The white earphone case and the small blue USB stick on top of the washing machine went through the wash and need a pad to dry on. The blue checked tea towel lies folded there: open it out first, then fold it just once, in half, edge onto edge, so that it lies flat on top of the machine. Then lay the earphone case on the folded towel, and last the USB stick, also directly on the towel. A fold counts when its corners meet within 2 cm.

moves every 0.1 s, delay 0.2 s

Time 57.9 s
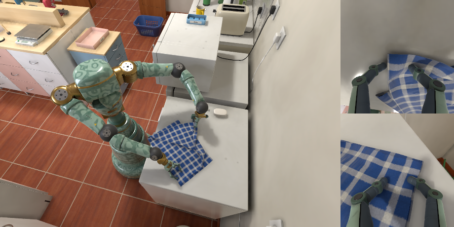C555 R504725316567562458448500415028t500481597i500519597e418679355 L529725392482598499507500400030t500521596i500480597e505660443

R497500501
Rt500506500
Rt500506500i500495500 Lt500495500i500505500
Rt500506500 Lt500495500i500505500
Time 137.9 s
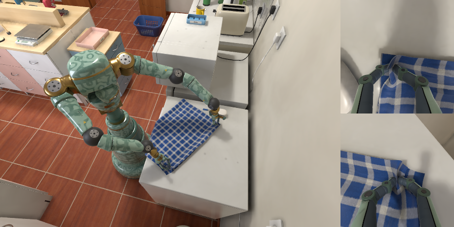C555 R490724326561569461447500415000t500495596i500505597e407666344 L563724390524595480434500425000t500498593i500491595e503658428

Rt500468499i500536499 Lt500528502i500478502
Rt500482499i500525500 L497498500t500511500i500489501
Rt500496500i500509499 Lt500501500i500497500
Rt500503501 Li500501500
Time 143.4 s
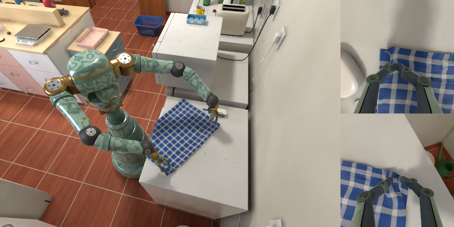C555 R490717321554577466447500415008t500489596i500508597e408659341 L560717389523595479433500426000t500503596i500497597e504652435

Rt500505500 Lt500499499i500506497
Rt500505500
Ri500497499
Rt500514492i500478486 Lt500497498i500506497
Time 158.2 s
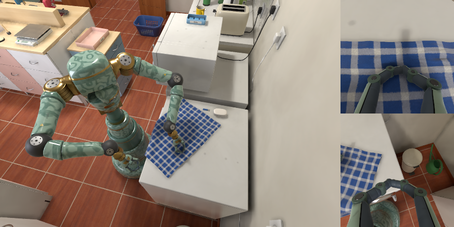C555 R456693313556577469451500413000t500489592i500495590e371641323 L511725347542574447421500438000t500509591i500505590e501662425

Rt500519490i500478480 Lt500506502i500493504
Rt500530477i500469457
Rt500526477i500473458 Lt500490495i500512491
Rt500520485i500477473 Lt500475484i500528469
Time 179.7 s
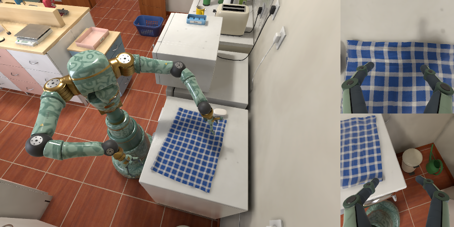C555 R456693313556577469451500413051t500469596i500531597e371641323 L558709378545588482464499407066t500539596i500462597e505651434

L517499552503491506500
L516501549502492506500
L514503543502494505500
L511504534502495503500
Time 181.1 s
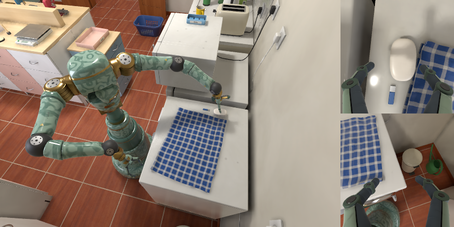C555 R456693313556577469451500413051t500469596i500531597e371641323 L571713414534594495483501401064t500538596i500463597e504651445

hold
L498499500
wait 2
L498500499
L499503496
L500507494499499501500
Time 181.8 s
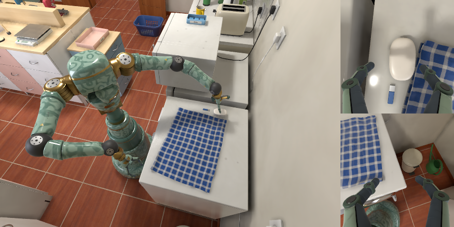C555 R456693313556577469451500413051t500469596i500531597e371641323 L571713414534594495483501401064t500538596i500463597e504651445

L500511494
L499513496
L499514499
L499512500
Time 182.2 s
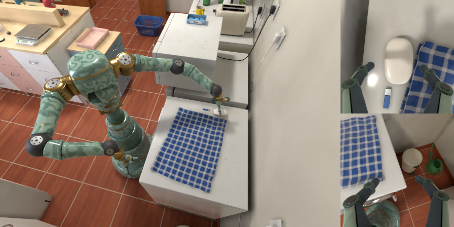C555 R456693313556577469451500413051t500469596i500531597e371641323 L572716412533594494484500401064t500538596i500463597e504653441

L498508500
hold
L498500500
hold
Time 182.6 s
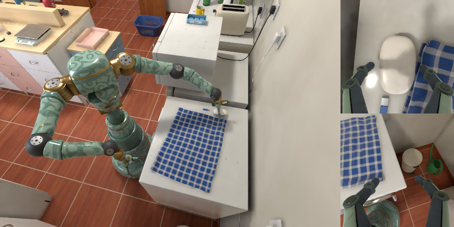C555 R456693313556577469451500413051t500469596i500531597e371641323 L572722411533594494484500401064t500538596i500463597e503657436

hold
Lt500496500i500505500
Lt500489500i500512500
Li500512500
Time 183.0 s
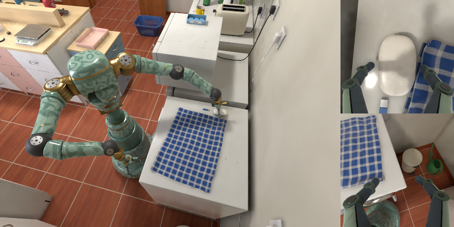C555 R456693313556577468451500413051t500469596i500531597e371641323 L572722411533594494484500401064t500538596i500463597e503657436

Lt500492500i500505500
Lt500495500i500505500
Lt500496500
Lt500502500i500510499
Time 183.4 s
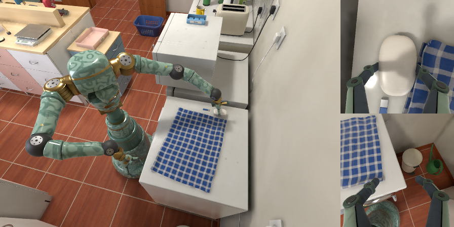C555 R456693313556577469451500413051t500469596i500531597e371641323 L572722411533594494484500401043t500527597i500473597e503657436

Lt500495499i500520495
Lt500488498i500526492
Lt500484497i500521493
Lt500479495i500523493
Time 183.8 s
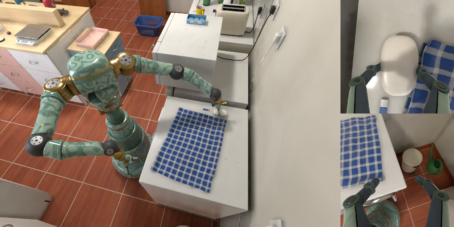C555 R456693313556577469451500413051t500469596i500531597e371641323 L572722411533594494484500401040t500529597i500478596e503657436

hold
Li500523492
Lt500484497
L497495501t500485497i500523492
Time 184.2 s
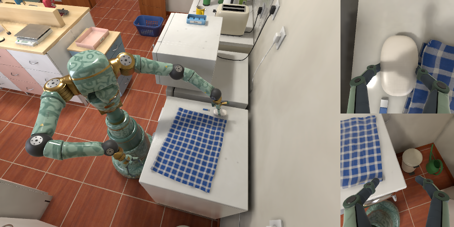C555 R456693313556577469451500413051t500469596i500531597e371641323 L572722411533594494484500401039t500527596i500477597e503657436

L497492500t500486498i500522493
L496487499
L495482496500501500500i500521493
L490479491500502500500t500484497i500522493
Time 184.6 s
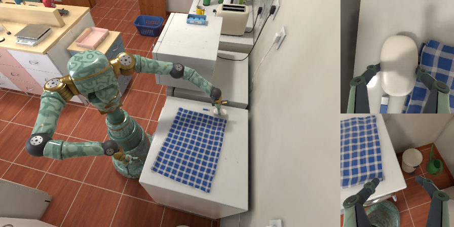C555 R456693313556577468451500413051t500469596i500531597e371641323 L572720411533594494484500401039t500527596i500478597e503656437

L485479484500503500500
L478483476500504500500
L473488469500505500500
L470494464500506500500e501494495
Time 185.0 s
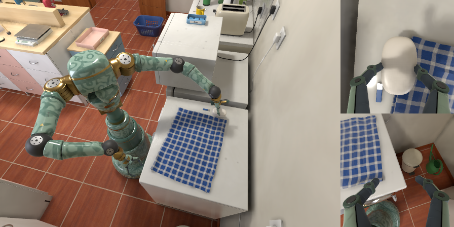C555 R456693313556577468451500413051t500469596i500531597e371641323 L568712406533594493480500402039t500527596i500478597e504651442

L469498462500506500500
L468499461500506500500
L467501462500506500500
L468502463500505500500
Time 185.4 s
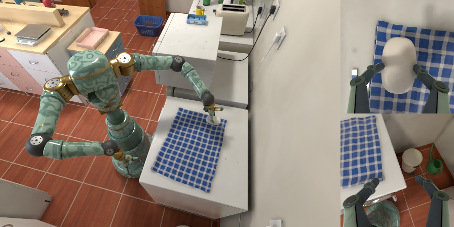C555 R456693313556577469451500413051t500469596i500531597e371641323 L556711390532594491472500404039t500527596i500478597e504648442

L471503466500505500500
L475505471500504500500
L479508476500503500500
L485511484
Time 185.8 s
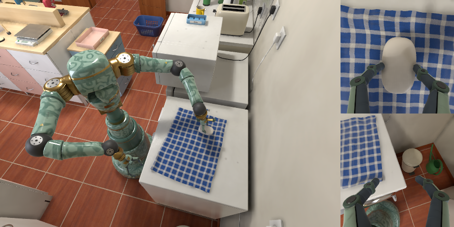C555 R456693313556577469451500413051t500469596i500531597e371641323 L543712375531594488465500406039t500527596i500478597e505650436

L490513490
L494513494
L495511496499501500500
L496508498
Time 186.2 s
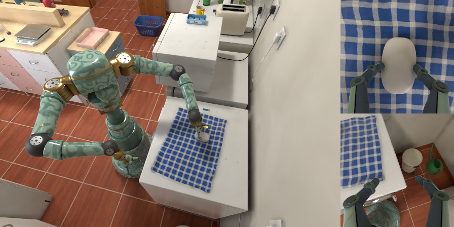C555 R456693313556577468451500413051t500469596i500531597e371641323 L538718368531594488463500407039t500527596i500478597e504653430

L497504499
L498503500
hold
hold
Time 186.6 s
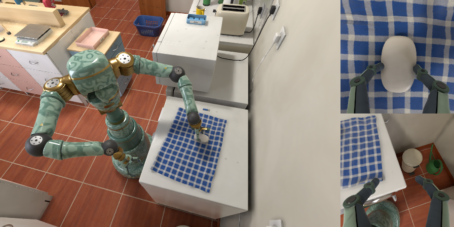C555 R456693313556577468451500413051t500469596i500531597e371641323 L537720367531594487462499407039t500527596i500477597e504654428

L499499500
hold
hold
Lt500486497
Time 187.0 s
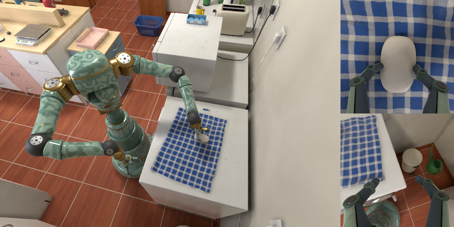C555 R456694313556577469451500413051t500469596i500531597e371641323 L537720367531594487462500407039t500526596i500477597e504654428

hold
L499499501
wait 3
Lt500489498i500519495
Lt500496500i500507499
Lt500501500i500499500
Lt500503500i500497500
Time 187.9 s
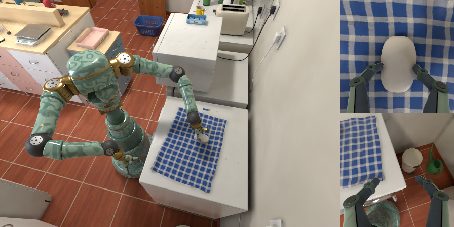C555 R456693313556577469451500413051t500469596i500531597e371641323 L537720367531594487462500407039t500527596i500477597e504654428

Lt500505500i500496500
Lt500509500i500489500
Lt500505500i500491500
Li500494500
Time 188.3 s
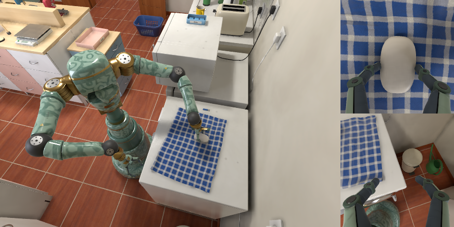C555 R456693313556577469451500413051t500469596i500531597e371641323 L537720367531594487462499407047t500531596i500473597e504654428

hold
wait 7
L498497501
L498494501
L498486503501499500500
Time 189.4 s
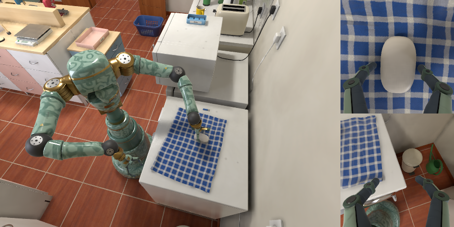C555 R456693313556577469451500413051t500469596i500531597e371641323 L537720367531594487462499407058t500535596i500466597e504654428

L499479506502499501500
L499480508502499503500
L499485508501499503500
L499491505
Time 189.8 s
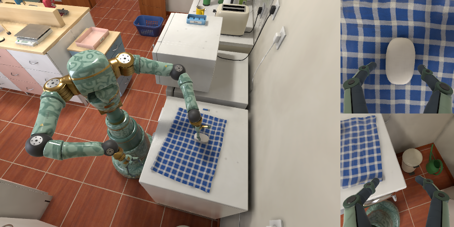C555 R456693313556577469451500413051t500469596i500531597e371641323 L537714369530595489463501407058t500535596i500466597e504652430

hold
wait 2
L498499501t500501500i500499500
Lt500505501i500496501
Lt500510501i500490501
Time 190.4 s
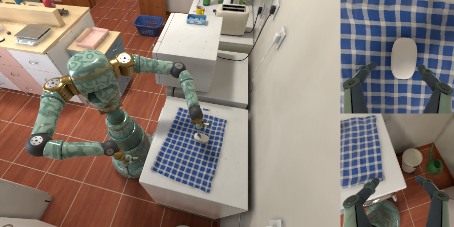C555 R456693313556577469451500413051t500469596i500531597e371641323 L538711371528595490464500407058t500535596i500466597e505650432

Lt500512500i500487500
Lt500510499i500489499
Li500494499
hold
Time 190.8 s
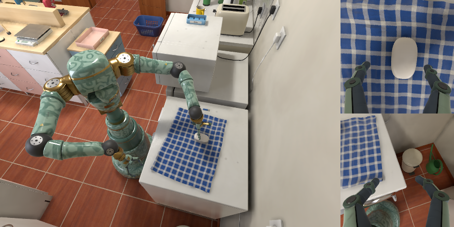C555 R456693313556577469451500413051t500469596i500531597e371641323 L538711371528595490464500407081t500546597i500454598e505650432

hold
hold
L500499504501499501500t500492499i500511497
L501499509501499502500t500487496i500512496
L503499516501498504500t500488494i500511494
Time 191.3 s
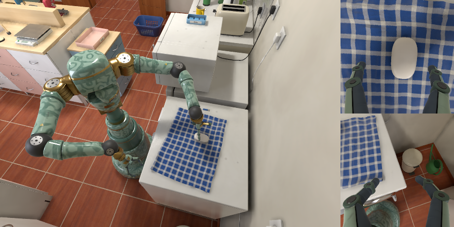C555 R456693313556577469451500413051t500469596i500531597e371641323 L537711371528595490464500407083t500550596i500450597e504650432

L506499523501498505500t500490492i500512490
L508500529502498506500t500487491i500511491
L509500533502497508500t500489494i500511494
L509500535503497508500t500492496i500510497
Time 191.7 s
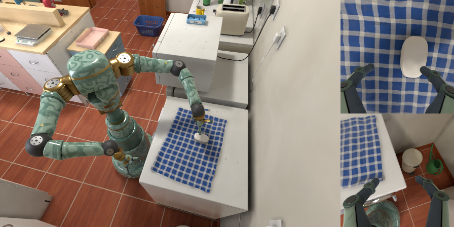C555 R456693313556577469451500413051t500469596i500531597e371641323 L539711377523597492466500406059t500536591i500466591e505650436

L509499535503497508500t500492499i500508499
L509499534502497508500t500488497i500507497
L509500535502497508500t500495500i500503500
L509500535503497508500t500495498i500507497
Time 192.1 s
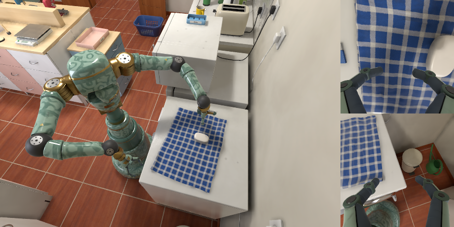C555 R456693313556577469451500413051t500469596i500531597e371641323 L544712391512599496470500405034t500523585i500479585e504649443

L509500533503497508500t500492496i500515492
L508503530502497507500t500486492i500521485
L507506527502498505500t500505502i500495503
L506510523501499504500
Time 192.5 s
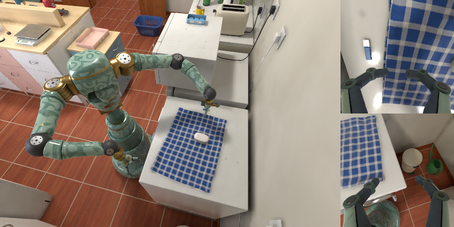C555 R456693313556577469451500413051t500469596i500531597e371641323 L548712406500600500474500403016t500514582i500487582e504648446

L504513519501499503500t500511505
L503513515
L502511511500499501500
L501508508500499501500
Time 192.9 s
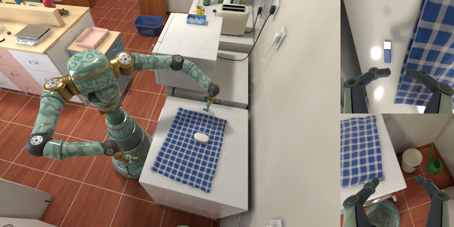C555 R456693313556577469451500413051t500469596i500531597e371641323 L551717416493600502477500403022t500517584i500485584e503650446

L500505506
hold
hold
hold
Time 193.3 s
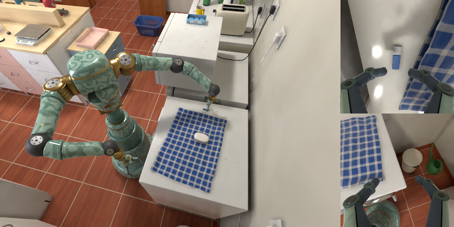C555 R456693313556577469451500413051t500469596i500531597e371641323 L552721419492600502478500402026t500519584i500482585e503653444

L498501500
L498504501
L498508501500501500500
L499510501500502500500
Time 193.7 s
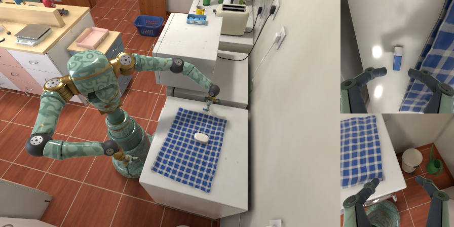C555 R456693313556577468451500413051t500469596i500531597e371641323 L552722420492600502478500402026t500519584i500482585e503653444

L499510501
L498506501
L498502501
hold
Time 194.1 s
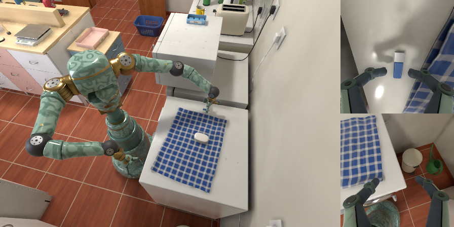C555 R456693313556577469451500413051t500469596i500531597e371641323 L552726420491600502476500403026t500519584i500482585e503656441

L498499500
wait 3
Lt500499500
L498499501
L498500501
hold
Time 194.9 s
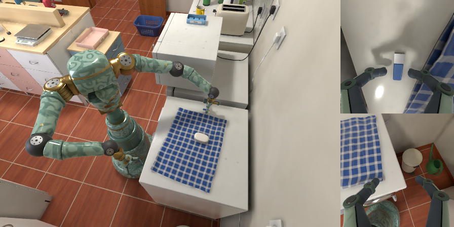C555 R456693313556577469451500413051t500469596i500531597e371641323 L552727420491600502476500403025t500518584i500482585e503657441

L498500500
hold
Lt500496500i500505500
L498499500
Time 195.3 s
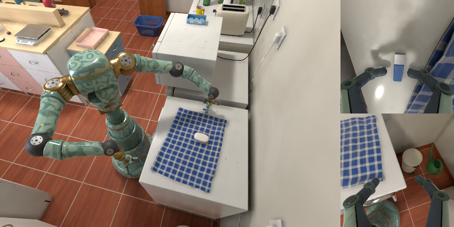C555 R456693313556577469451500413051t500469596i500531597e371641323 L552728420491600502476500403025t500518584i500482585e503657441

Lt500496500i500505500
Lt500497500i500505500
Li500505500
Lt500498500i500505500
